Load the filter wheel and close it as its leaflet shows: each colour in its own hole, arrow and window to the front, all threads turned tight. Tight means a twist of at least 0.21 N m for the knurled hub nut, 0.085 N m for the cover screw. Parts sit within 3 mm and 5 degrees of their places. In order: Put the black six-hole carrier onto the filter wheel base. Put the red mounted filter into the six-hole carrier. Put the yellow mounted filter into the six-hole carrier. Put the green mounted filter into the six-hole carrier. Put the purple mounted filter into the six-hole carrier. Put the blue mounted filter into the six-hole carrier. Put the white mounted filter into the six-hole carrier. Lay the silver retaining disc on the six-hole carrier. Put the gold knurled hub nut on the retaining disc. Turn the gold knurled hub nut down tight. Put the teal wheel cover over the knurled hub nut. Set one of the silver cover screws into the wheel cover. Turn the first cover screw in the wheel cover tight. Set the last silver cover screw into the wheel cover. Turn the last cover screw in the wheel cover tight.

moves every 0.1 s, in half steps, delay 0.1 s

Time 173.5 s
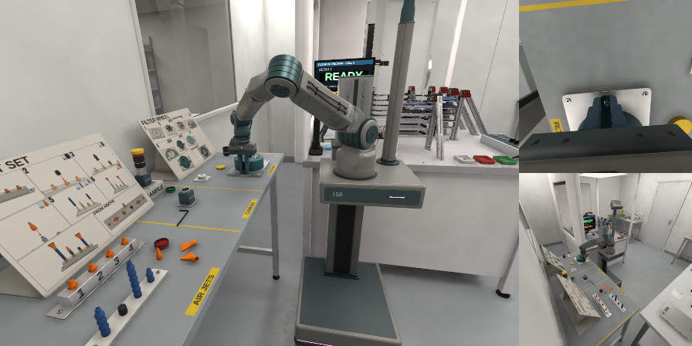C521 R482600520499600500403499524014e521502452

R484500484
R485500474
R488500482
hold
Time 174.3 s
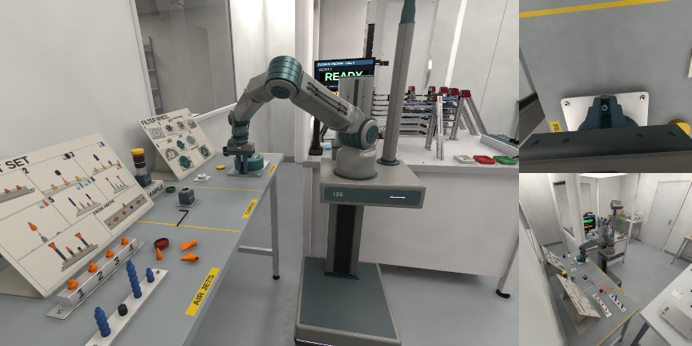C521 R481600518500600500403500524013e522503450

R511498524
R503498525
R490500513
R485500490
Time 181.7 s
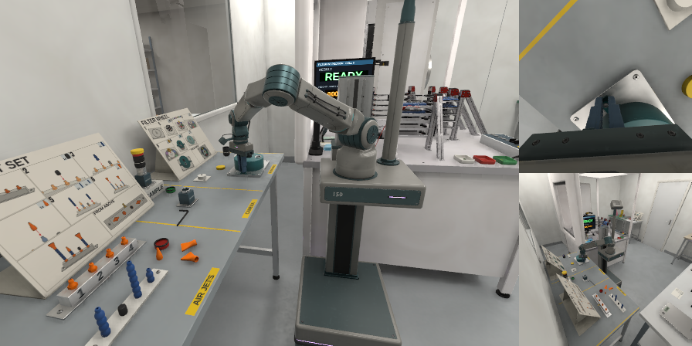C521 R481599519500600500431500573010e519509448

hold
R500500500500490500500
R500498500500470500500
R502498498500456500500e505488505
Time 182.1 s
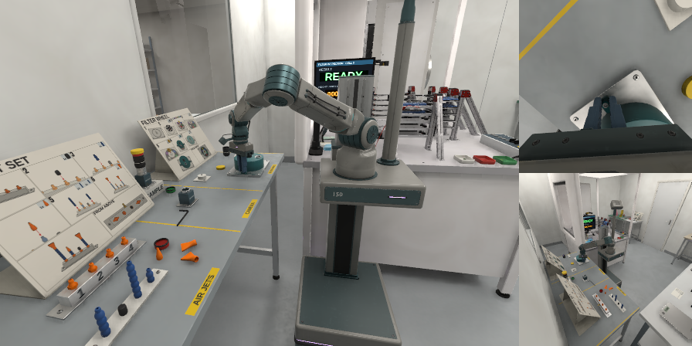C521 R481600519500600500427500569012e520507448

R502498498500452500500
R502500498500462500500
R500500500500482500500
hold
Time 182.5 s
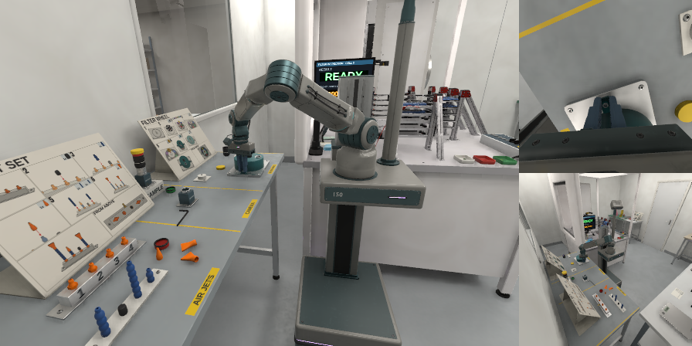C521 R481599519500600500410499544012e521505449

hold
R500500500500500500488
hold
hold
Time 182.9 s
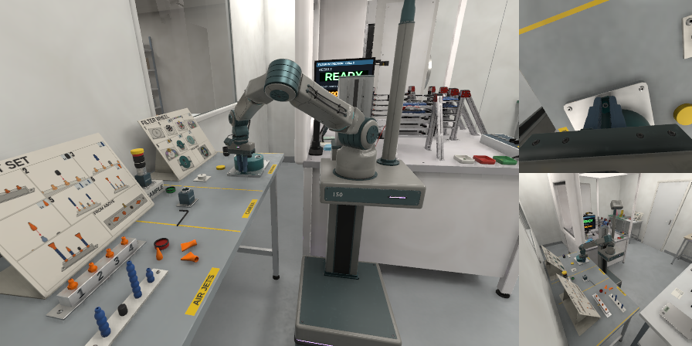C521 R481599519500600500410499544012e521505449

hold
R498498500500506500500
R498498500500518500500
R498498502500528500500
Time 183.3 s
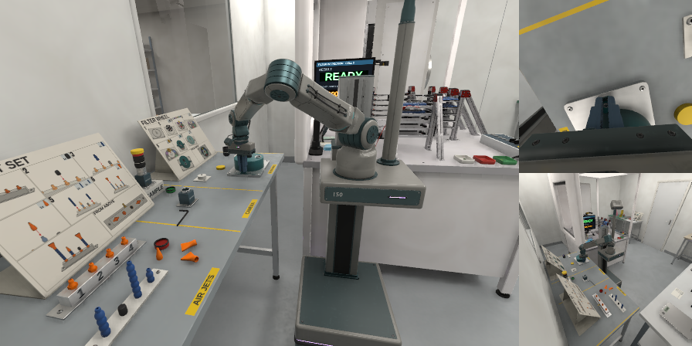C521 R481599519500600500411500545008e521505449

R498498502500532500500
R498500502502528500500
R498500502502522502500
R498500502500518502500e497510494
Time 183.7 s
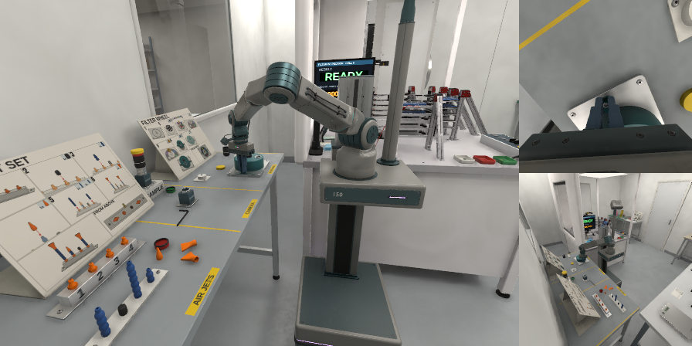C521 R481599519500600501423500564008e520507448

R498500500500518500500
R500500500500514500500
hold
hold
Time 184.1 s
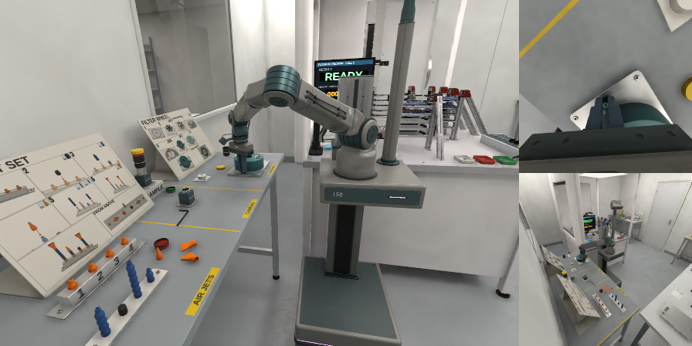C521 R481599519500600501430500571008e519509447

R500500500500500500510
R500500500500500500504
hold
R500500500
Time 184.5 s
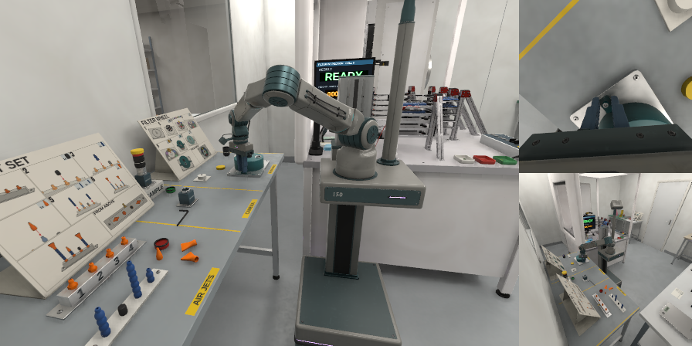C521 R481599519500600500430500572012e519509447

R500500500500498500500
R500500500500482500500
R502500500500464500500
R502498500500456500500
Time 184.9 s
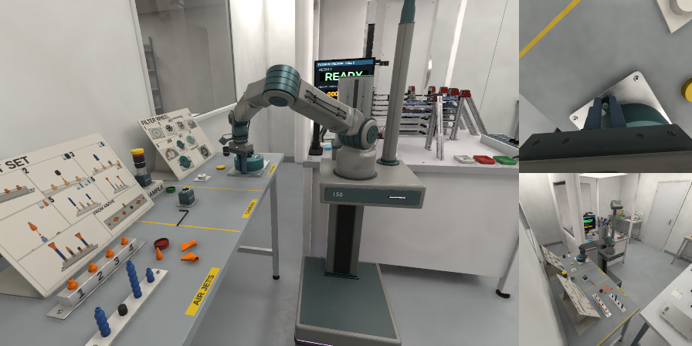C521 R481599519500600500427500568012e520508448

R502498498500456500500
R500500498500472500500
hold
hold
